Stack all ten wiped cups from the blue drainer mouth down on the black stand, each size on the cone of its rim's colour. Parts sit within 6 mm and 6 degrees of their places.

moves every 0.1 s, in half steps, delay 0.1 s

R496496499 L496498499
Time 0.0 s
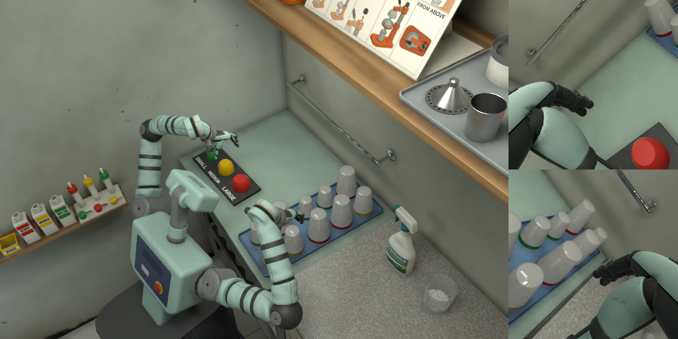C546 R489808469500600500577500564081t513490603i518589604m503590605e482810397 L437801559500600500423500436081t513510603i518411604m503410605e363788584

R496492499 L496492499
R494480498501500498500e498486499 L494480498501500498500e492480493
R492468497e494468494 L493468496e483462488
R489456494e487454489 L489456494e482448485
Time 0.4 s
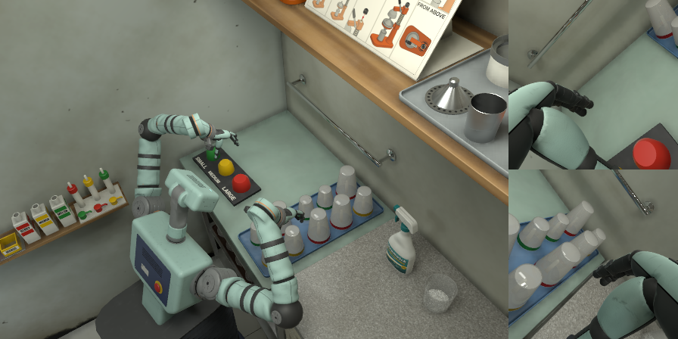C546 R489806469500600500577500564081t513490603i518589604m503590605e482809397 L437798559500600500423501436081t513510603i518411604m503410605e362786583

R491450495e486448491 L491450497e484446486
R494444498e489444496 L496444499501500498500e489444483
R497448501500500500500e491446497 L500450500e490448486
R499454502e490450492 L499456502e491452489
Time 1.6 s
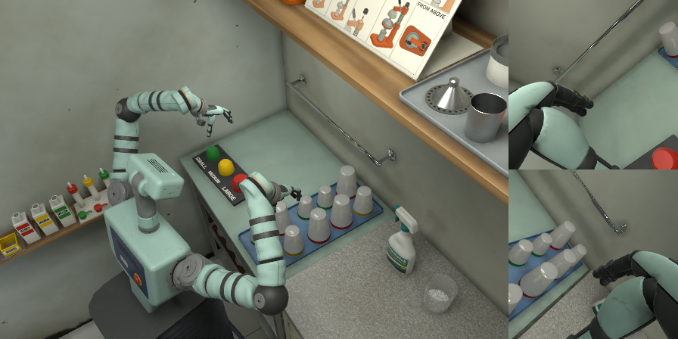C546 R488776468501600501577499564081t513490603i518589604m503590605e474776392 L436769558501600501423501436081t513510603i518411604m503410605e353752573

R497462501e494460498 L497462501e499462491
R498464499500500500500e496460499 L497464501e498462493
R497462501e496458499 L499464502e498460493
R499458502e496454501 L500460500500500500500e499458491
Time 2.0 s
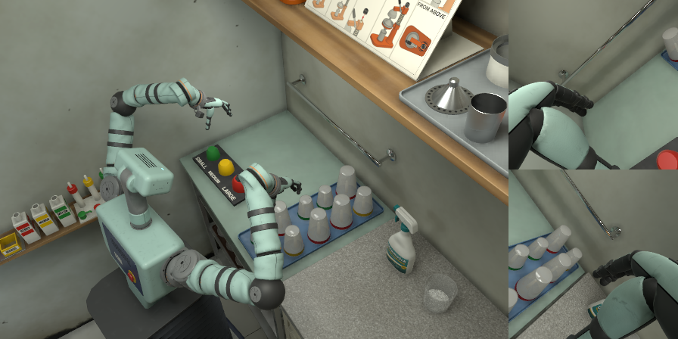C546 R488768468501600500577499564081t513490603i518589604m503590605e472764391 L436760558501600501423501436081t513510603i518411604m503410605e352741571

R499462502500500500500e496456501 L499462502e500460494
R499470502e495460496 L499472502e499464497
R501482503499500502500e498474499 L499484502e500478500
L499494504499500502500e502494501
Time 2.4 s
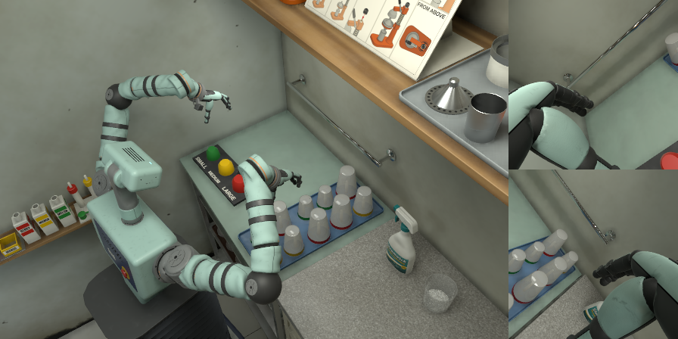C546 R488762469500600500577500564081t513490603i518589604m503590605e471757390 L436754558500600501423501436081t513510603i518411604m503410605e352734570

R499498502
L500496500
hold
L494494498
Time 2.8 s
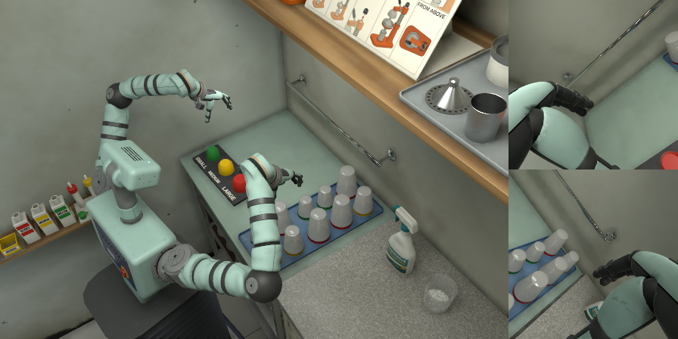C546 R489762469499600500577501564081t513490603i518589604m503590605e471756390 L437755559499600500423500436081t513510603i518411604m503410605e352733570

B500499500
B501493497
B502482492
L504496493500500500500 B502469487
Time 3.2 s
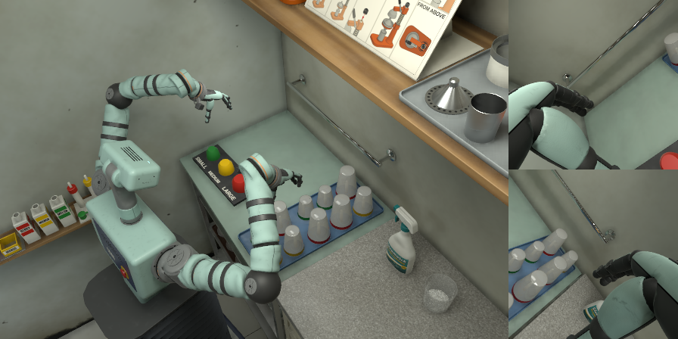C546 R489761468500600500577500563081t513490603i518589604m503590605e471756389 L438755558500600500422500437081t513510603i518411604m503410605e353733569

B503458483
B504449479
B504443476
B504439475
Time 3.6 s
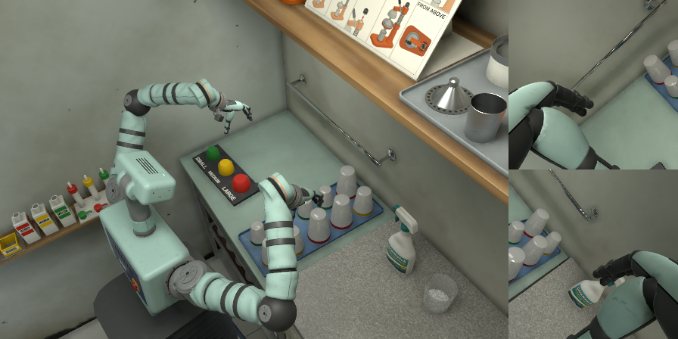C546 R504762445499600500581500559081t513490603i518589604m503590605e479756371 L458755538500600500419500441081t513510603i518411604m503410605e371733556

B504437474
B504438474
B504441476
B504447478
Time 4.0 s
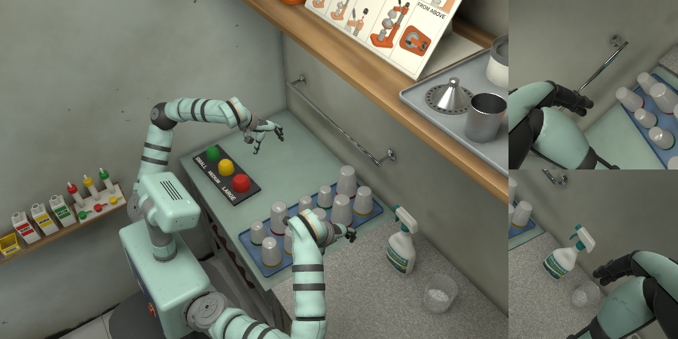C546 R521762414499600500585500552081t513490603i518589604m503590605e490756342 L482754510500600500415500448081t513510603i518411604m503410605e396733535

B504455481
B503465485
B502476490
B501489496
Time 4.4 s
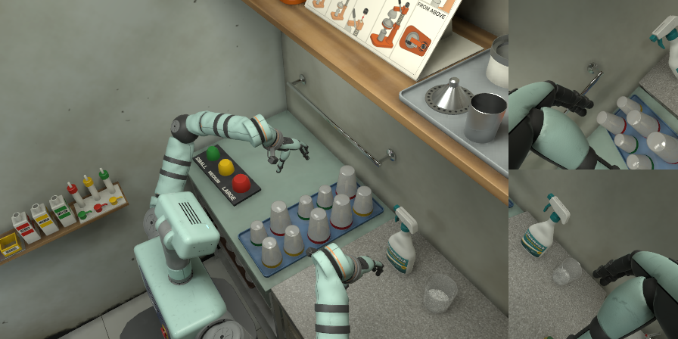C546 R531762391499600501588500548081t513490603i518589604m503590605e497756320 L498754489499600501412500453081t513510603i518411604m503410605e414733519

hold
hold
hold
hold
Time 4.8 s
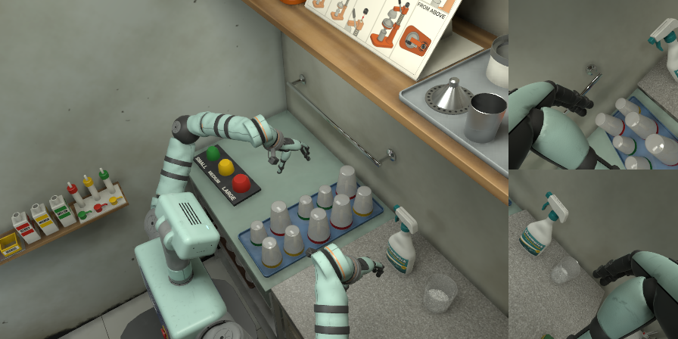C546 R531761392500600500588500547081t513490603i518589604m503590605e498756317 L497754490500600500412500453081t513510603i518411604m503410605e416733517

hold
hold
hold
hold
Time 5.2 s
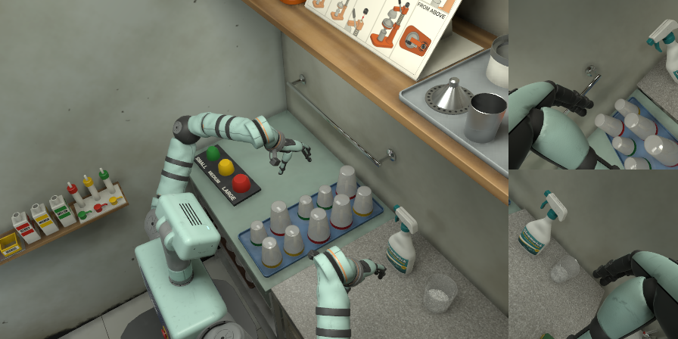C546 R532762390499600500588500547081t513490603i518589604m503590605e498756317 L498754488500600500412500453081t513510603i518411604m503410605e417733516

L499518510t500499500i500501500m500501500
L508540513500498500500
L516564516500496500500t500488503i500507502m500505501
L521584518t500497501i500503501m500502500
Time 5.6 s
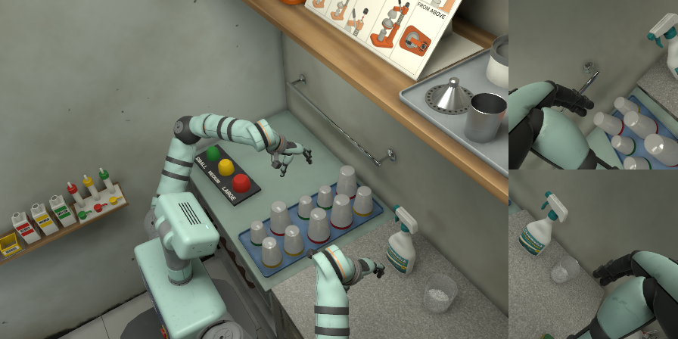C546 R531762391500600500588500547081t513490603i518589604m503590605e498756317 L500761490500600500412500452081t513509604i518412604m503411605e418735517

L523596520500496500500m500503500
L522600522
L521600524499496497500
L519600524499496497500
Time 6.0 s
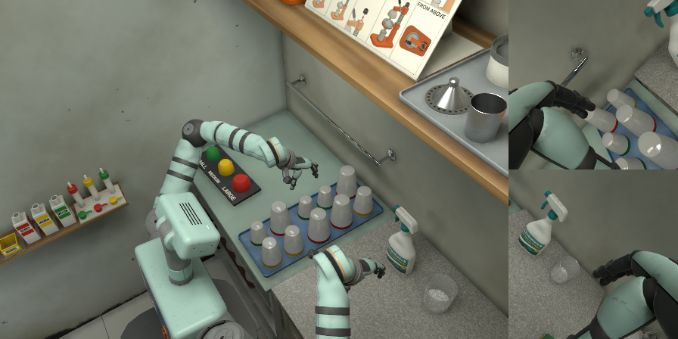C546 R532762391499600500588500547081t513490603i518589604m503590605e498756317 L505783495499600500414500450078t513506605i518415606m503415605e421743523

L520600522500496500500
L523602520500496500500
L523602520501496498500
L520600522501496498500
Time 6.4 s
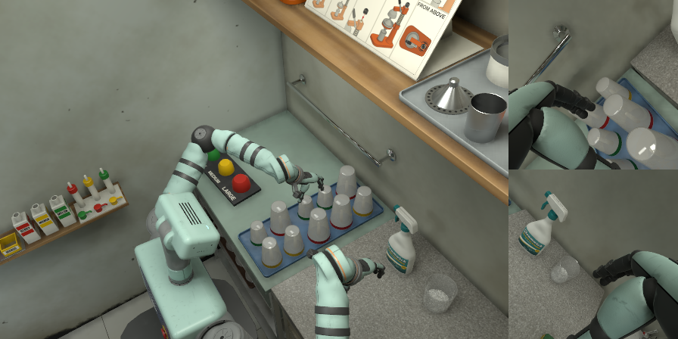C546 R531762391500600500588500547081t513490603i518589604m503590605e498756317 L511806500500600500415500447079t513506605i518415606m503415605e426754527

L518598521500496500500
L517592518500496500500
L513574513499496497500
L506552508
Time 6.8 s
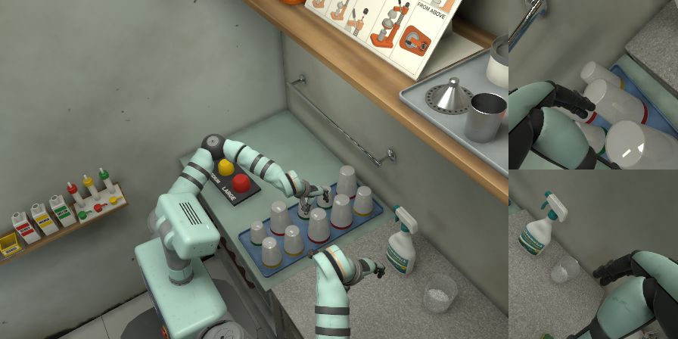C546 R531762391500600500588500547081t513490603i518589604m503590605e498756317 L515827504499600500417499444079t513506605i518415606m503415605e432766528

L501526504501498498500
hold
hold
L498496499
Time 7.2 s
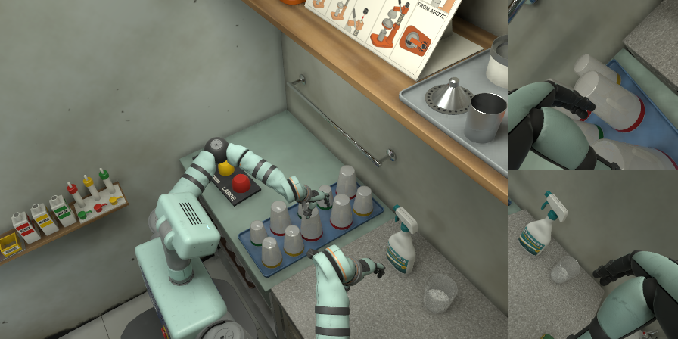C546 R531762391500600500588500547081t513490603i518589604m503590605e498756317 L516833505500600500418500443079t513506605i518415606m503415605e433770529

L496496501
L483498507
L471496516
L467496516
L470496515
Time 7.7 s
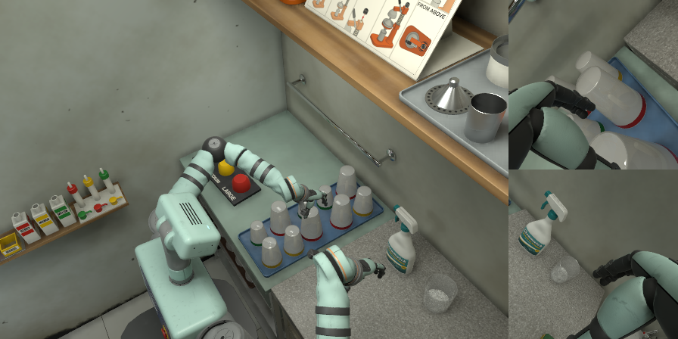C546 R532762391499600500588500547081t513490603i518589604m503590605e498756317 L512833507501600500418500443079t513506605i518415606m503415605e429770531

L482496509
L493498502
hold
hold
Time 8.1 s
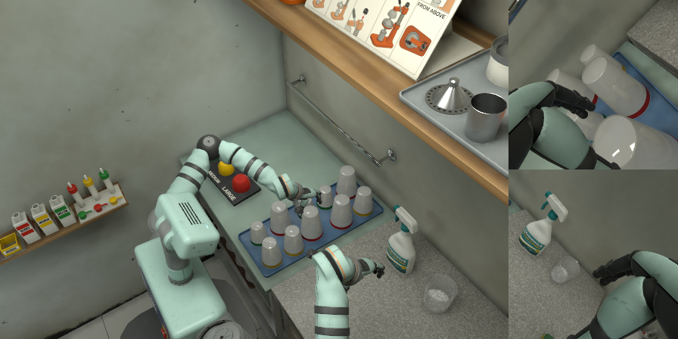C546 R531762391500600500588500547081t513490603i518589604m503590605e498756317 L509833508501600500418500443079t513506605i518415606m503415605e427770532

hold
hold
L496494501
L496492501
hold
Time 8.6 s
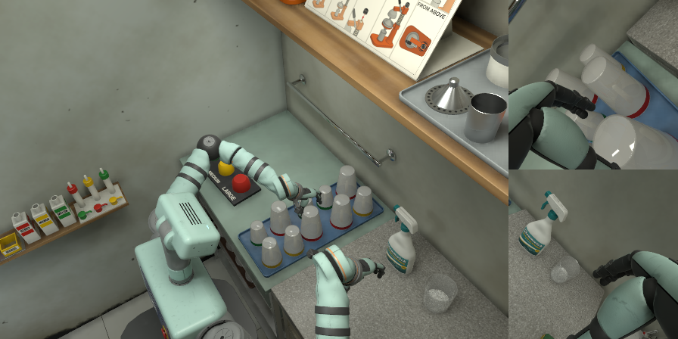C546 R531762391500600500588500547081t513490603i518589604m503590605e498756317 L509833508500600500418500443079t513506605i518415606m503415605e427770532

hold
L499526497t500499500i500501500m500501500
L501550496t500493500i500507500m500507500
L501544498t500488500i500511500m500512500e513524498
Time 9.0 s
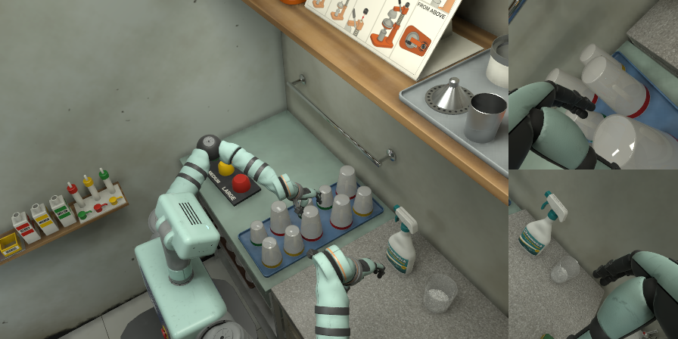C546 R531762390500600500588500547081t513490603i518589604m503590605e498756317 L509836508500600500418500443077t513505605i518416606m503415605e428773532

L498528499t500489500i500510500m500512500e510510497
L496512499t500490500i500510500m500512500e505504498
Lt500499500i500499500m500499500e505504498
Lt501493500i500502500m500499499
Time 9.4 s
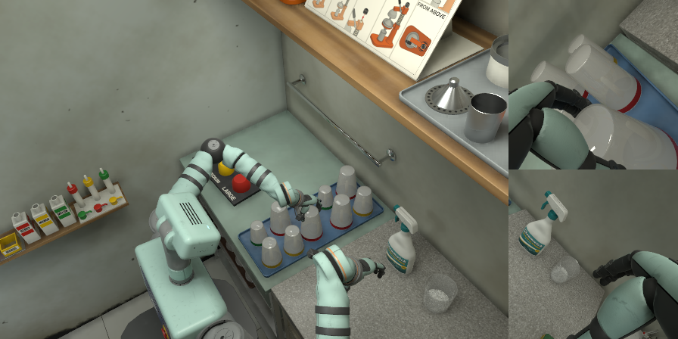C546 R531762391500600500588500547081t513490603i518589604m503590605e498756317 L510842508500600500418500443059t513497605i518425606m503426606e429774532

Lt501487500i500505500m500500499
Lt501487500i500508500m500503500
Lt500486500i499510500m500506500
L497492501
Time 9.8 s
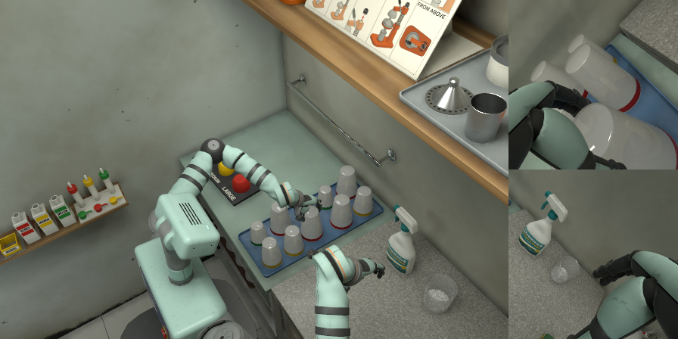C546 R531762391500600500588500547081t513490603i518589604m503590605e498756317 L510842508500600500418500443058t513495605i518425605m503425605e429774532

L495468502i499510500
L494442504500498500500
L495428502500496500500
L493426502500496500500
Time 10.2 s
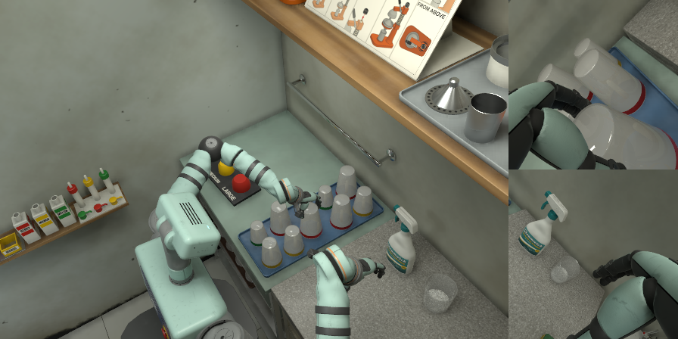C546 R531762391499600500588500547081t513490603i518589604m503590605e498756317 L509836508500600500418500443057t513495605i518425606m503426605e428770532

L495422502500496500500
L494414504500494500500
L488404511500494500500
L482400515500494500500
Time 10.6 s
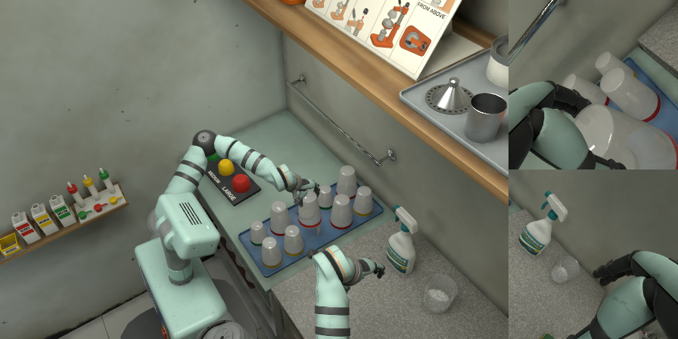C546 R531762391500600500588500547081t513490603i518589604m503590605e498756317 L508816509500600500421500439057t513495605i518426606m503426605e423760531

L470412526500494500500
L460434537
L445462551502496501500
L432484563500494500500
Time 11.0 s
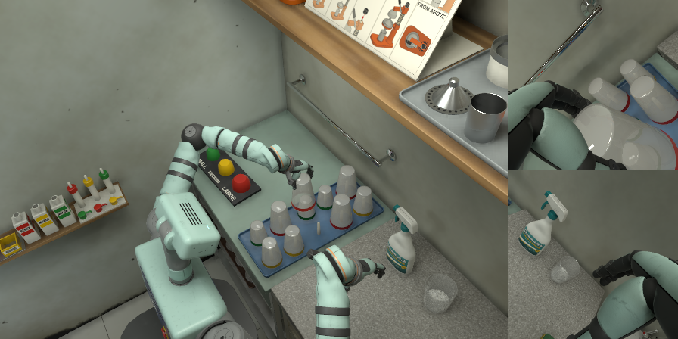C546 R531762390499600500588500547081t513490603i518589604m503590605e498756317 L503801514501600500423500437057t513495605i518426606m503426605e415755532

L425502572500494500500
L422514575499494502500
L422520575499494502500
L422524575502492501500
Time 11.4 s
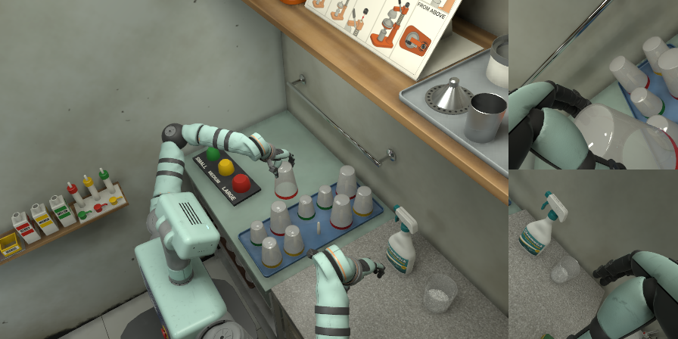C546 R531762391500600500588500547081t513490603i518589604m503590605e498756317 L487801529501600499425500433057t513495605i518426606m503426605e397757537

L422526573502492501500
L425528572499494502500
L425530572499494502500
L425530572500494500500
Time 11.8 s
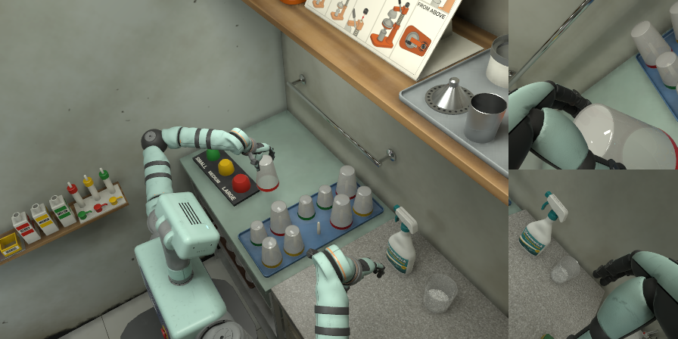C546 R531762391500600500588500547081t513490603i518589604m503590605e498756317 L470807546500600500429500430057t513495605i518426606m503426605e378762537

L425530572500494500500
L425532572502494501500
R499498497 L426534568502492501500
L432534561500494500500
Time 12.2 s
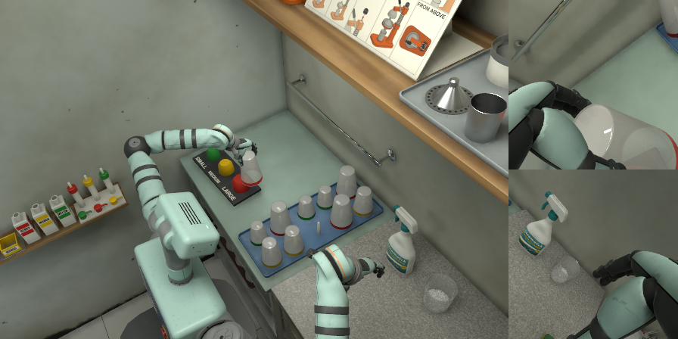C546 R531762391500600500588500547081t513490603i518589604m503590605e498756317 L451816564500600500433500426057t513495605i518426606m503426605e361765532

L448530548500496500500
L466526533500496500500
L482514515
hold
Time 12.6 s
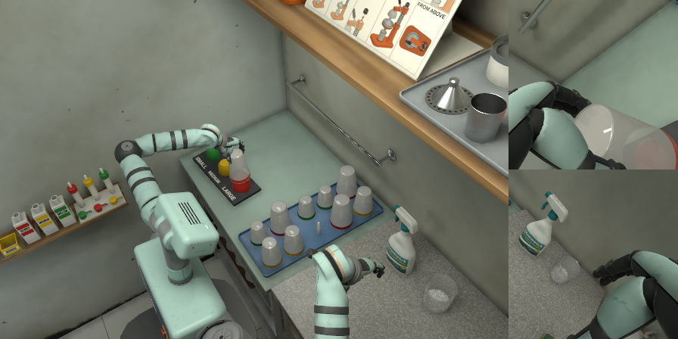C546 R531762391500600500588500547081t513490603i518589604m503590605e498756317 L441823573501600499435500424057t513495605i518426606m503426605e357766530

L499496497
L499494497502500501500
L499496497
hold
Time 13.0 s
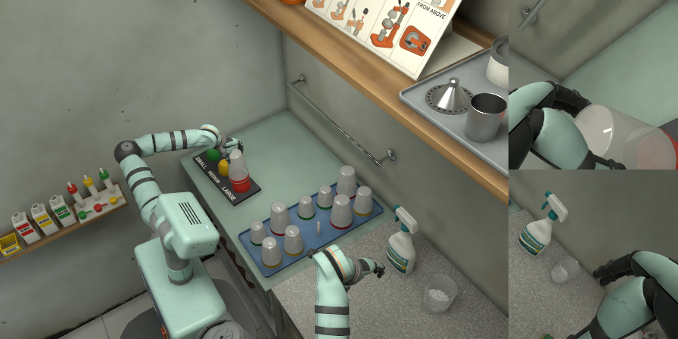C546 R531762391500600500588500547081t513490603i518589604m503590605e498756317 L441823573500600500435500424057t513495605i518426606m503426605e357766530

L499500497
L501518496t500489500i500507500m501504500
L504540495t500490500
L502554494t500491500i500506500m501503500
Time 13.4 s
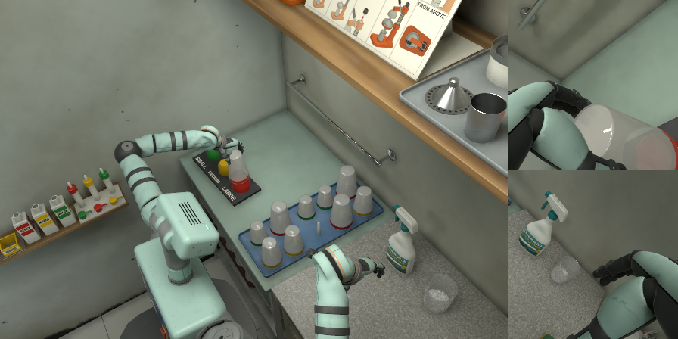C546 R531762391500600500588500547081t513490603i518589604m503590605e498756317 L441825573500600500435500424057t513495605i518426606m503426605e357766530

L499558496t500492500
L499546497
L499528497i499505500
L499512497t501492500
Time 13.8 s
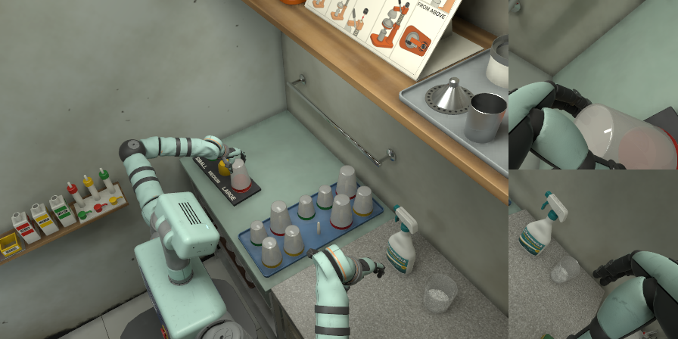C546 R531762391500600500588500547081t513490603i518589604m503590605e498756317 L442837573500600500435500424058t512496605i518426605m504426605e360767532

hold
Lm500502500
Lt501493500m500503500
Lt500495500i500504500m500502500
Lt500498500i500501500m500501500
L498496499t500500501i500499500m500499500
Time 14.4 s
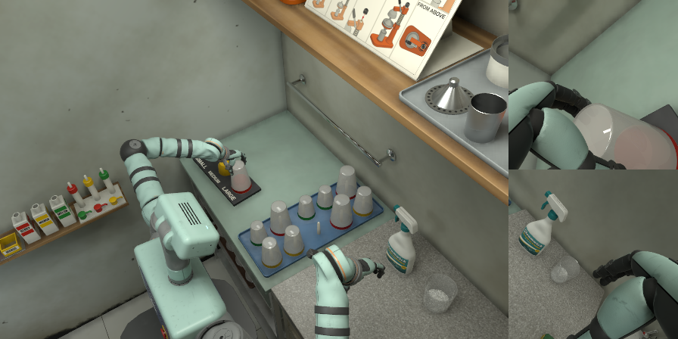C546 R531762391500600500588500547081t513490603i518589604m503590605e498756317 L442839573500600500435500424059t512497605i518425605m503426605e361767533

L498492499t500501500i500498500m500498500
L499486497t500501500i500498500m500498500
L502470494t500502500i500497500m500497500
L506454487t500505500i500494500m500494500
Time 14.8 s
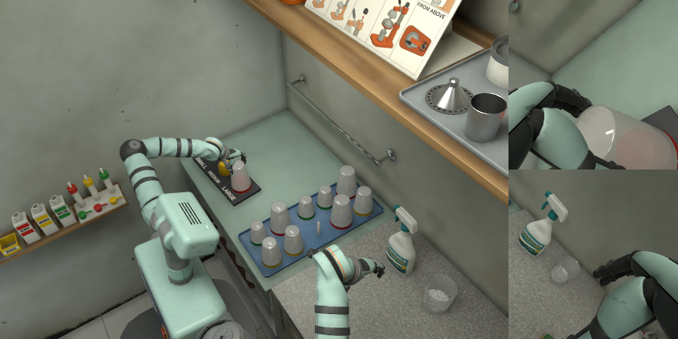C546 R531762391500600500588500547081t513490603i518589604m503590605e498756317 L442837573500600500435500424062t512498605i518423605m503424605e360767533

L517444470500502500500t500507500i500493500m500492500
L529440453500504500500t500506500
L542448434500504500500
L552462421
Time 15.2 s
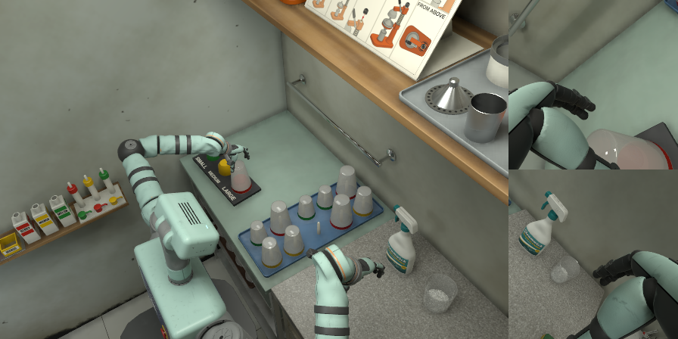C546 R531762391500600500588500547081t513490603i518589604m503590605e498756317 L447826565500600500434500425077t512505605i518416605m503416605e360766532

L556476416500504500500
L558488412
L558498412498504499500
L558504412498504499500
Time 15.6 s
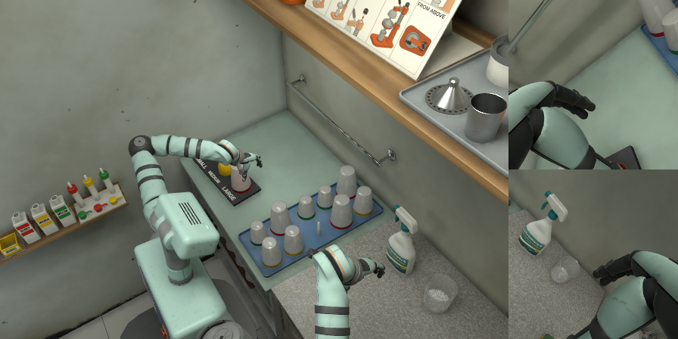C546 R531762391500600500588500547081t513490603i518589604m503590605e498756317 L462822544500600500432500427078t512506605i518416605m503416605e372766537

L558512412500504500500e585500518
L555518413500504500500
L551524418
L546530427498504499500
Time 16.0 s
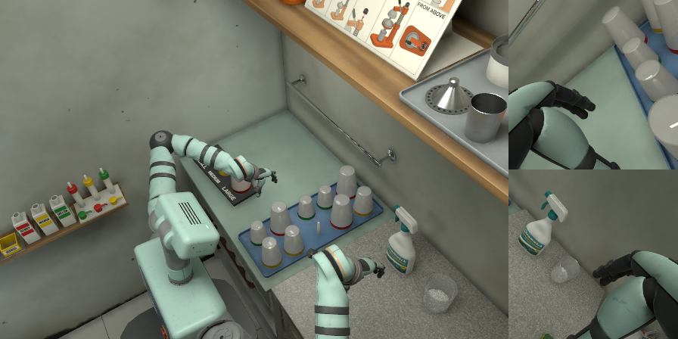C546 R531762391500600500588500547081t513490603i518589604m503590605e498756317 L473826528500600500430500429078t512506605i518416605m503416605e386766540

L535530447
L521526465
L508514484
L499502496
